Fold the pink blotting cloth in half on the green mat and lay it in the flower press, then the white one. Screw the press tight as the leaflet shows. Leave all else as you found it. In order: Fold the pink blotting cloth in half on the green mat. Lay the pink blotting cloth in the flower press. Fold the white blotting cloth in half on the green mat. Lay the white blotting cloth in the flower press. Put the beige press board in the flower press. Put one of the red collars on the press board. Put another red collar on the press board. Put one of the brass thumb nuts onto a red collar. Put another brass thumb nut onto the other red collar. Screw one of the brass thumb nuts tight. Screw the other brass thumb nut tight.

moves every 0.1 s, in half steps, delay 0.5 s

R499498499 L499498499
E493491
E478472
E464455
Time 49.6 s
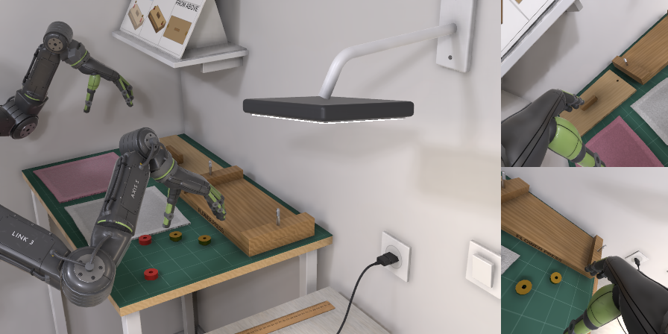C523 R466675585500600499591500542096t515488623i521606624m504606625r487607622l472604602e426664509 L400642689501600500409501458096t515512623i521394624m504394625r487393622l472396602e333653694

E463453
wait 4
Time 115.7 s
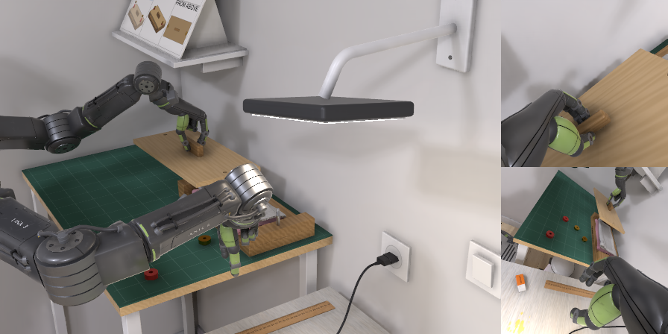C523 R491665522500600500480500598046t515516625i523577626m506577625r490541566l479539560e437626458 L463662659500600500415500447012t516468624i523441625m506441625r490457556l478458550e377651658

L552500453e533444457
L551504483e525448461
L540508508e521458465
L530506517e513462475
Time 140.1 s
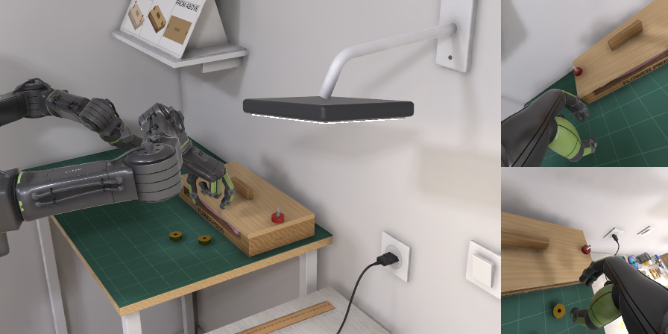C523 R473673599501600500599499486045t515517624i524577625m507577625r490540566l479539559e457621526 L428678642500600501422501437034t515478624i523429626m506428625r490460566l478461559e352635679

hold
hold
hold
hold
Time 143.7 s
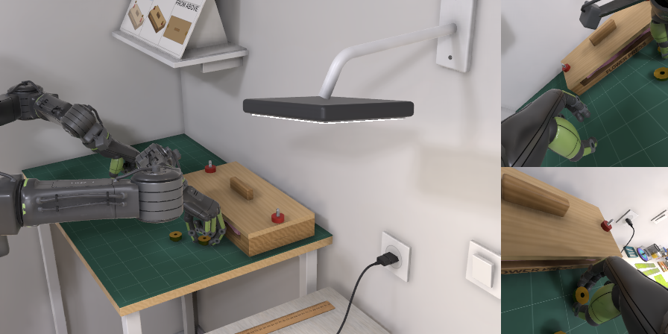C523 R471696599500600500599500485024t515526624i524565625m507565625r490540566l479539559e457632527 L421680637500600500415500447034t515478624i523429626m506428625r490460566l478461559e347636680

R498494499t501508498m500496498r499501498l500501499 L501498496500502500500t500506500i500494500m500495500
R498478499t501513497i499493498m500494498l500501499 L507498488500508500500
R498454499t501518495i499491497m500492497r500501498l500501498 L517500480500516500500
R500428497r500501498 L526500469500526500500m500498500e518496494
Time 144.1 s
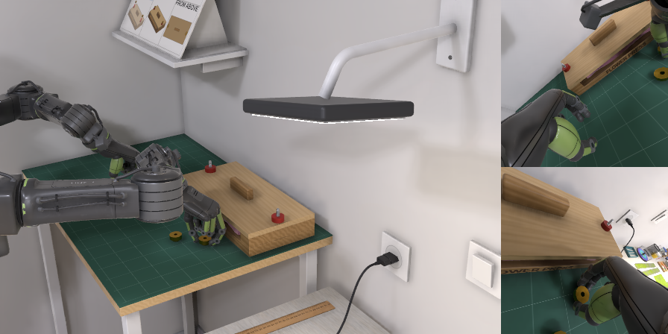C523 R471696599500600500599500485023t515527624i524565626m506565625r490540562l479539556e457632527 L421680637500600500415500447034t515478624i523429626m506428625r490460566l478461559e347636680

R503408497i499490497m500492497r500501498l500500498 L532502462500532500500e521498494
R521402497500496500500t502517495r500501498 L537502458500536497500e523502491
R545414499500492500500 L537504458500538500500e529504487
R575444497500486500500e501474480 L537502458500538500500e529502487
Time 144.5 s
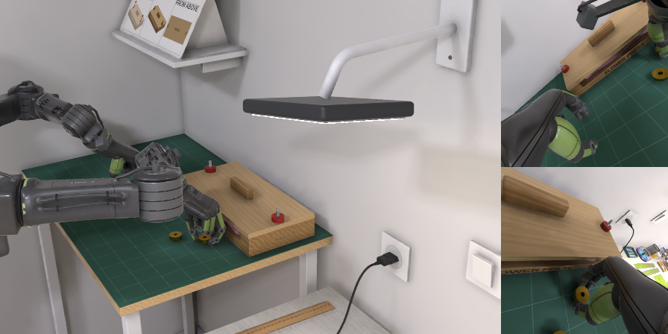C523 R471694599500600500599500485022t515527624i524565625m506564625r490541560l479541554e457632527 L422680637500600500414500449042t515482624i523424626m506425625r490460566l478461559e348636680

R598476495500482500500e502490478 L536502457498536499500e527504486
R610490496503480500500e503500484 L537502455498536499500e528502485
R608498496503480500500e502508491 L537504458500536500500
R602498496501480498500e500510500 L537502458501538498500
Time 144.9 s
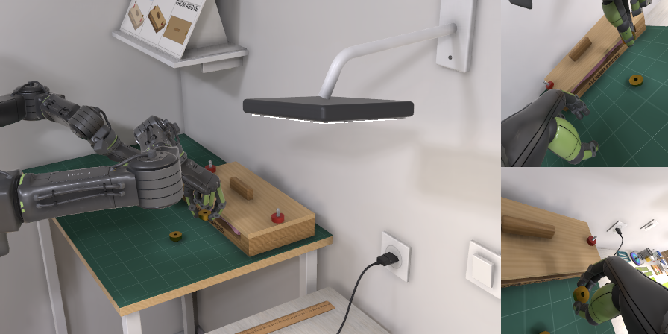C523 R474674599500600500599500487021t515528624i524564625m506564625r490542557l478541552e457621524 L430681628500600500404500473046t515484624i523423626m507423625r490460566l478461559e354636678

R593498497501480498500e499510510 L536502457498538499500
R565508500501486498500 L535500459498536499500
R537516499 L534500463498536499500
R516514500 L528502466498536499500
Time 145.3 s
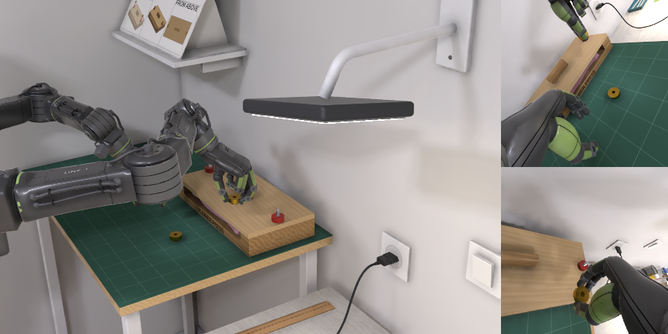C523 R492669598500600500600500498021t515528624i524564625m506564625r490542557l478541552e458619521 L437682620500600500400500497046t515484624i523423626m507423625r490460566l478461559e359636675

L524504471498534499500
L520508475501524498500
L517512480500512500500
L507510488
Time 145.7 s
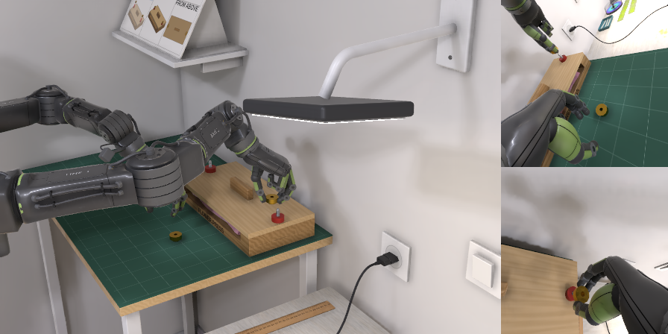C523 R512670598499600500599501511021t515528624i524564625m506564625r490542557l478541552e458622523 L446683611500600500404500528046t515484624i523423626m507423625r490460566l478461559e368637669

hold
hold
hold
hold
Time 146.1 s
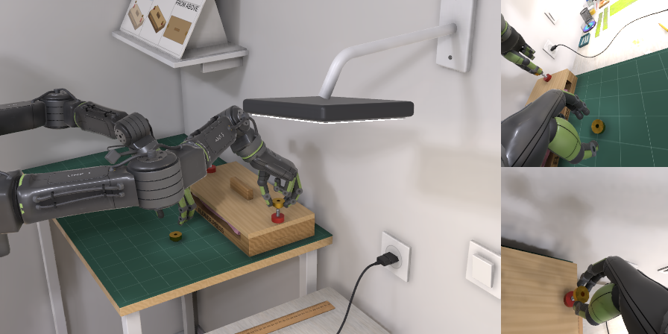C523 R514672598500600500599500512021t515528624i524564625m506564625r490542557l478541552e458623523 L452684605500600500411500546046t515484624i523423626m507423625r490460566l478461559e372638666

hold
R494496501 L496498502
hold
R496496502
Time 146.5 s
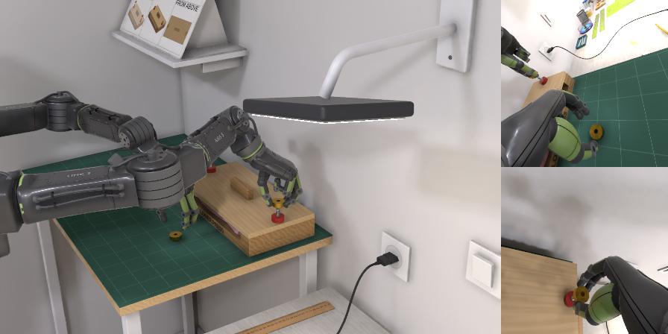C523 R514672598500600500599500511021t515528624i524564625m506564625r490542557l478541552e458623523 L453686604500600500412500548046t515484624i523423626m507423625r490460566l478461559e373639665

hold
hold
Rt503517495i498490497r499501499l500501499 L497516500
L497534497
L497542497e501516496
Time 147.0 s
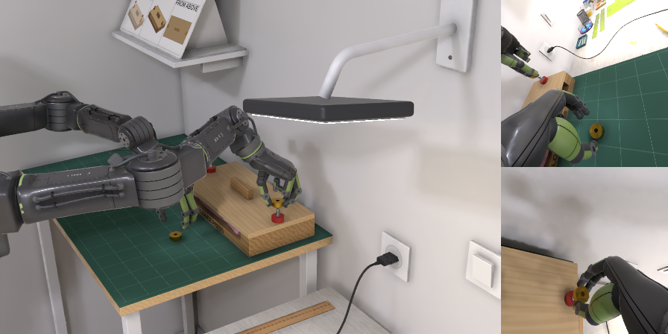C523 R514672598500600500599500511021t515528624i524564625m506564625r490542557l478541552e458622523 L453686604500600500412500548046t515484624i523423626m507423625r490460566l478461559e373639665

L498536499
L498522499
L497508497
hold
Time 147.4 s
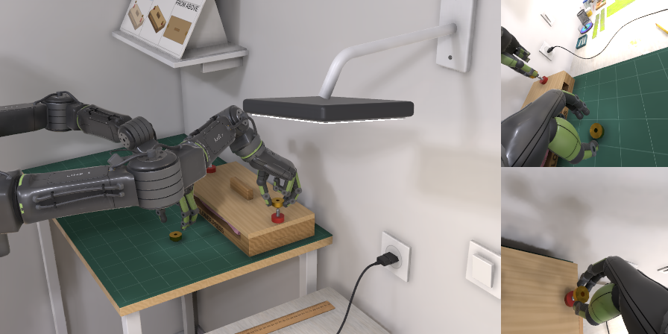C523 R514672598500600500599500511021t515528624i524564625m506564625r490543556l478542551e458622523 L452688604500600500412500548046t515484624i523423626m507423625r490460566l478461559e373641665

Lt500495500i500505500m500505500
hold
Lt500495500i500505500
Lt500496500i500505500m500505500
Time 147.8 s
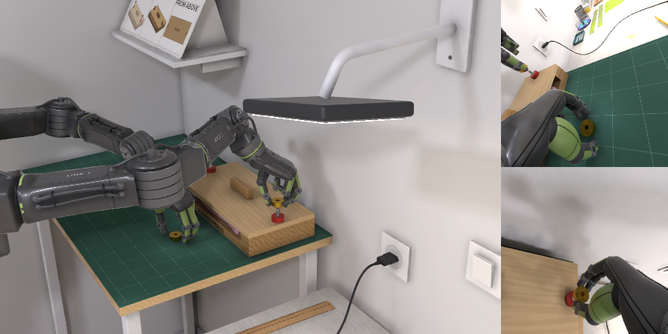C523 R514672598500600500599500511021t516528624i524564625m506563625r489543556l478542551e458622523 L453695604500600500412500547046t515484624i523423626m507423625r490460566l478461559e373643664

Lt500497500i500505500
Lt500497500i500506500m500504500
Lt500496500i500506500m500505500
Li500506500
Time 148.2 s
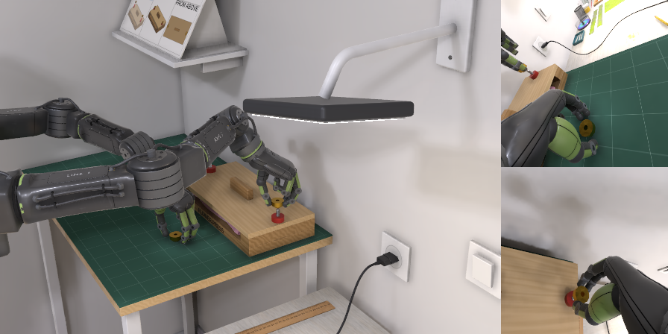C523 R514672598500600500599500511021t516528624i524564625m506563625r489543556l478542551e458622523 L453695603500600500412500548039t515480624i523426626m506426625r490460566l478461559e373643664

Lt500496500i500506500m500505500
Lt499500500i500501500m499500500
Lt500495499i500502499m500501499r500500499l500500499
Lt500494499m500501499r500500497l501500497
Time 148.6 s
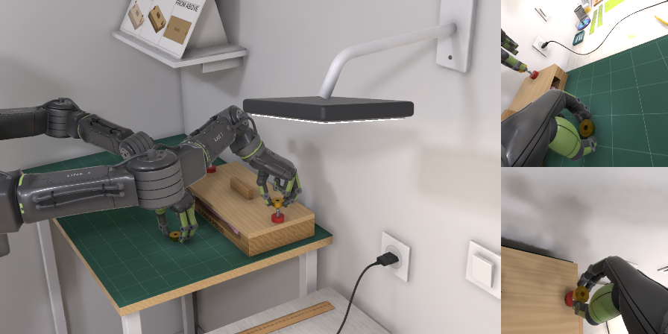C523 R514672598500600500599500511021t516528624i524564625m506563625r489543556l478542551e458622523 L453695603500600500412500548030t515477624i523432626m506431625r490460566l478461559e373643664

Rt501517495 Lt501493499i500504499m500503499
Lr500500497
Li499504499m500504499r500500497l500499498
hold
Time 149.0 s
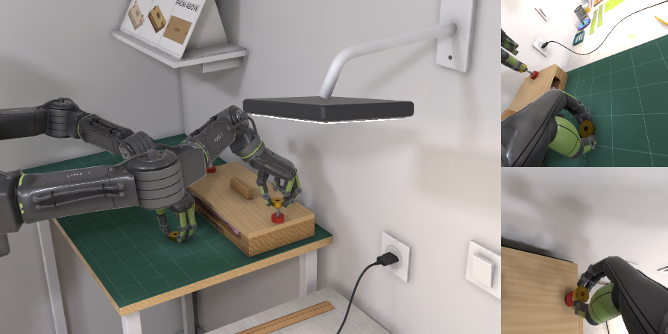C523 R514672598500600500599500511021t516528624i524564625m506563625r489543556l478542551e458622523 L453695603500600500412500548024t515475624i524437626m506434625r490460566l478461559e373643664

Li499503499r500499498l500499498
L497494500t500492498i499504499
L497478500t501487496i499506498m500506498r500499498l500499498
L497458503t501483495i499508497m500508497r500499498
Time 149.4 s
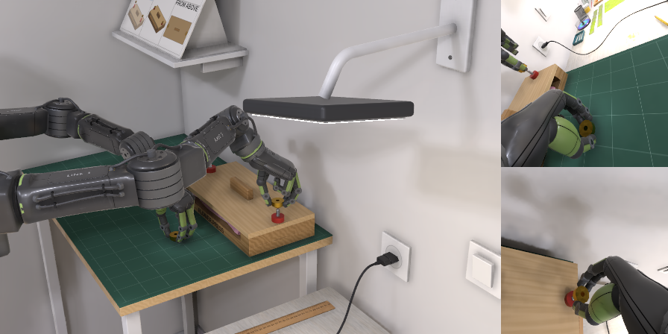C523 R514672598500600500599500511021t516528624i524564625m506564625r489543556l478542551e458622523 L453695603500600500412500548022t515473624i524437626m506435625r490460562l479461556e373643664

L501440511501496498500i499509497r500499497l500499498
L503434521500490500500t501483495m499509497l500499498
L505448528500480500500
L506470531500470500500r499499499
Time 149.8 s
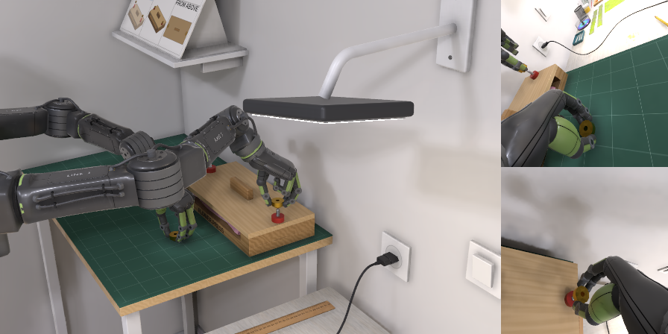C523 R514672598500600500599500511021t516528624i524564625m506564625r489543556l478542551e458622523 L453694603500600500412500548022t515473624i524438625m506435625r490459560l479460554e373643664

L506482534500464500500
L506486536500464500500
L508488540501464498500
L508488543501464498500
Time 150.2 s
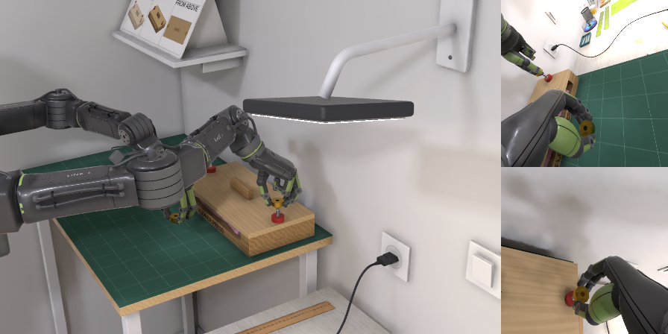C523 R514672598500600500599500511021t516528624i524564625m506564625r489543556l478542551e458622523 L454682607500600500409500541020t516472624i524438625m506435625r490458557l478458552e373636666

L508490543500464500500e497486503
L507490542500464500500
L508488540500466500500
L509488542501466498500
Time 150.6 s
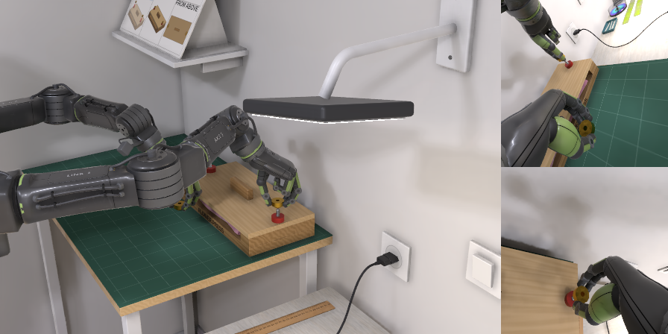C523 R514672598500600500599500511021t516528624i524564625m506564625r489543556l478542551e458622523 L455679614500600500402500519020t516472624i524438625m506435625r490457557l478458551e372635667

L508488543501464498500
Rt500517495m500493498 L508488540502464501500
L508488540502464501500
L509488542500464500500
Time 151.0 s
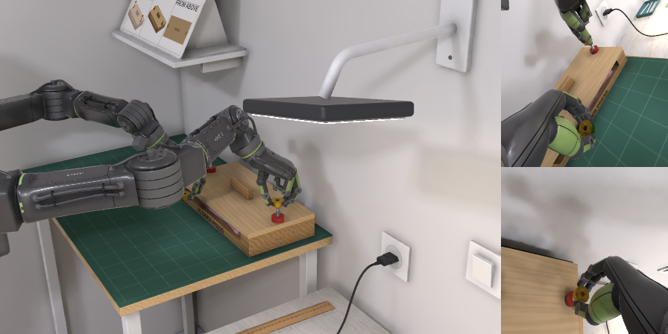C523 R514672598500600500599500511021t516528624i524564625m506564625r489543556l478542551e458622523 L458677625500600499401500489020t516472624i524438625m506435625r489457557l478458551e371632668

L508490543500464500500
L508488543501464498500
L508488540501464498500
L508488543500464500500e516486487
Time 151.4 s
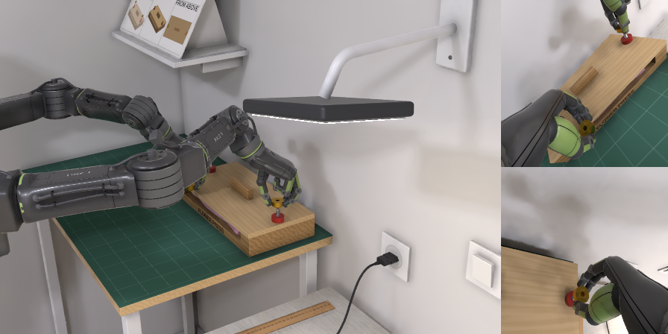C523 R514672598500600500599500511021t514528624i524564625m506564625r489543556l478542551e458622523 L460675634500600500407500463020t516472624i524438625m506435625r489457557l478458551e372631667

L507488542502464501500
L508488540502464501500
Rt503517495 L508488540501464498500
L508490543501466498500
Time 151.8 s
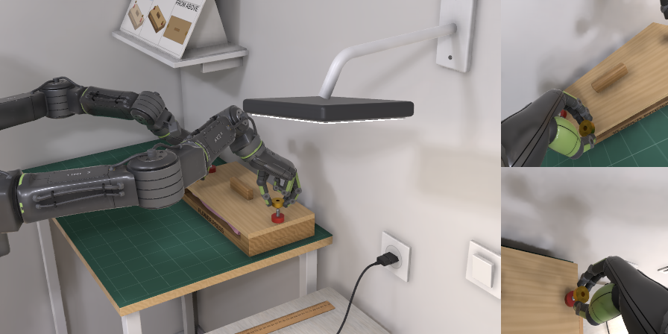C523 R514672598500600500599500511021t514528624i524564625m506564626r489543556l478542551e458622523 L462673642501600500419501442020t516472624i524438625m506435625r489457557l478458551e374630666

L508490543500466500500
L508488540500464500500
L506488539500464500500
L506490536501464498500
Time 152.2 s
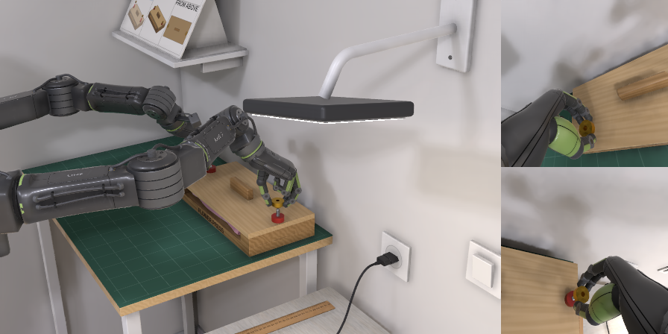C523 R514672598500600500599500511021t514528624i524564625m506564626r489543556l478542551e458622523 L464671651500600500437500422020t516472624i524438625m506435625r489457557l478458551e377628663

L506492531501464498500
L505494528502468501500
L504500527502480501500
L502506523501490498500
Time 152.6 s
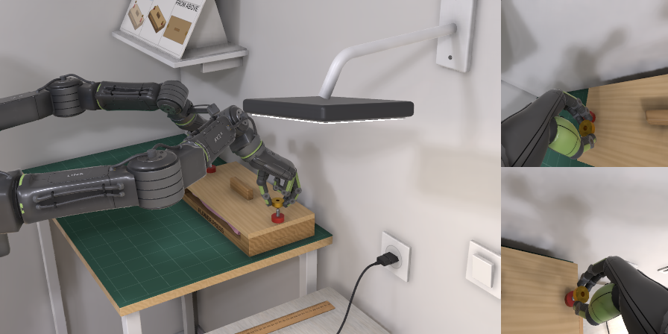C523 R514672598500600500599500511021t515528624i524564625m506564626r489543556l478542551e458622523 L467669661500600500463500407020t516472624i524438625m506435625r489457557l478458551e382626657

L498506514
hold
Lt500484496r500500499l500500499
hold
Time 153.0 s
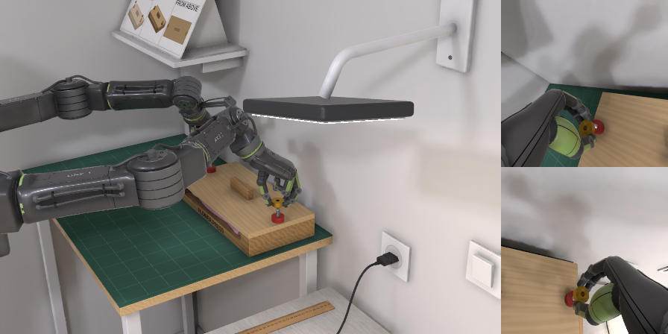C523 R514672598500600500599500511021t515528624i524564625m506564626r489543556l478542551e458622523 L469669668500600500484500401020t516472624i524438625m506435625r489457557l478458551e387626650

hold
hold
R496500499 L498502499
R494504498 L498506499
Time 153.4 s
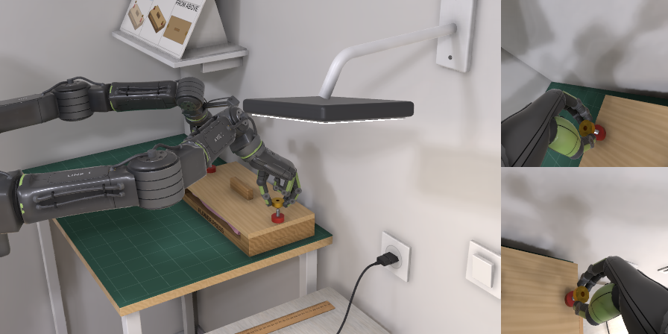C523 R514672598500600500599500511021t515528624i524564625m506564626r489543556l478542551e458622523 L469670670501600500486500401020t516472624i524438625m506435625r489457557l478458551e388626650

R494508498 L498508499
R496508499 L498508499
L497508497
L496508499
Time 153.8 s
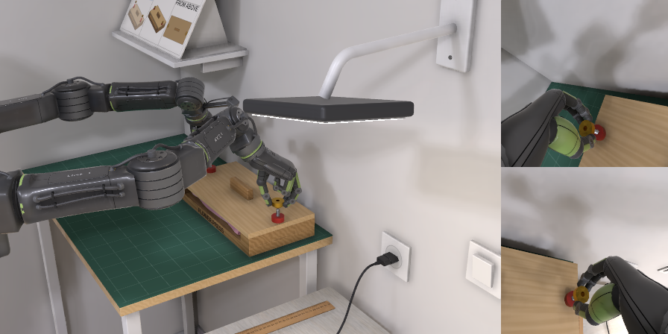C523 R514672598500600500599500511021t515528624i524564625m506564626r489543556l478542551e458622523 L469670670501600500486501401020t515472624i524439625m506435625r490457556l478458551e388626650

L497506500
hold
Li498508498m501510496
hold
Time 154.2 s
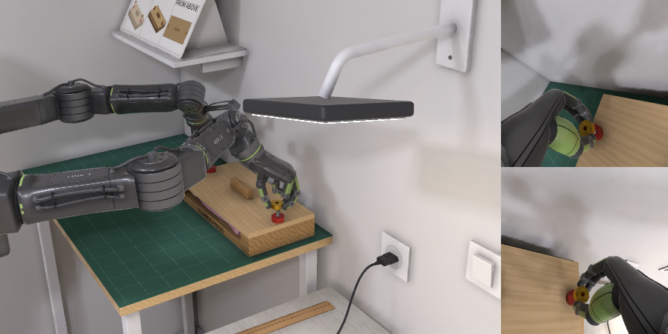C523 R513673598500600500599500511021t515528624i524564625m506564625r489543556l478542551e458623523 L470672669501600500485501401020t515472624i524439625m506435625r490457556l478458551e388627649

R497500500
R497490500
R497482500
R497486500t503517495m500492496
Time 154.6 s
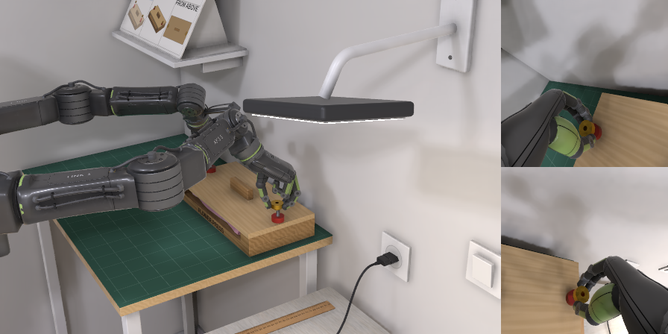C523 R513673598500600500599500511021t515528624i524564625m506564625r489543556l478542551e458623523 L470674669501600500485501401020t515472624i524439625m506435625r490457556l478458551e388628649

R497496500
hold
hold
R496498499 Lt502483495m499509497
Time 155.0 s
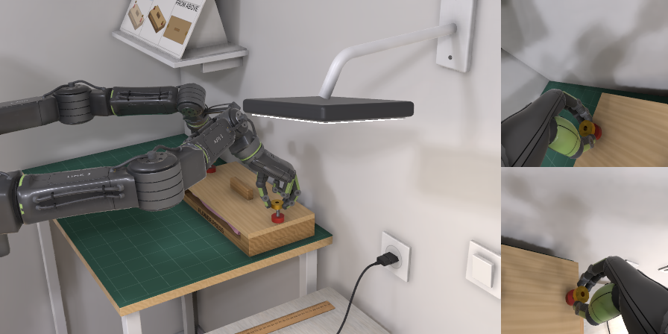C523 R513672598500600500599500511021t515528624i524564625m506564626r489543556l478542551e458623523 L470674669501600500485501401020t515473624i524439625m507435625r490457556l478458551e388628649

hold
hold
R500502497
R500506497
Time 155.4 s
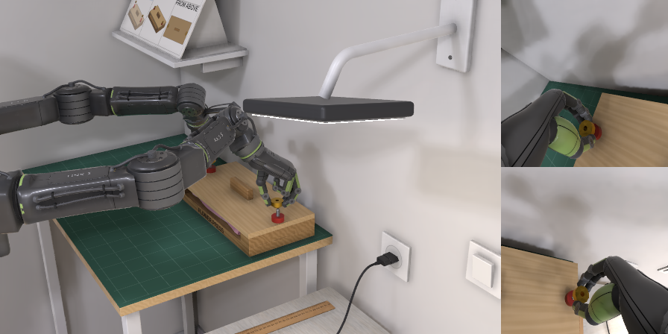C523 R513672598500600500599500511021t516528624i524564625m507563625r489543556l478542551e458623523 L470674669501600500485501401020t515473624i524439625m507435625r490457556l478458551e388628649

R500510497
R498508499t500517495
R496506499
hold
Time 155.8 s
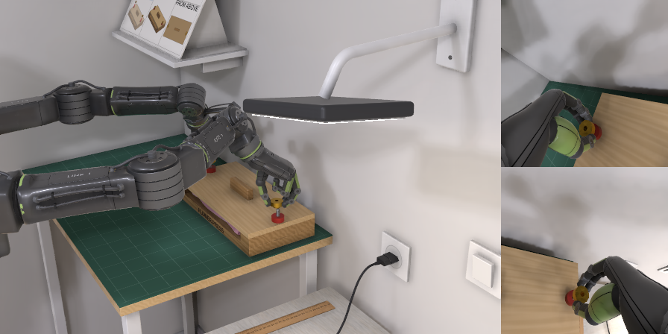C523 R513672598500600500599500511021t516528624i524564625m507563625r489543556l478542551e458623523 L470674669501600500485501401020t515472624i524439625m507435625r490457556l478458551e388628649

hold
R497496500
R497498500t502519494i498489496 L496498499
R496506502t502520494i498488497m500491497 L493506499t501486496i499506498m500508497
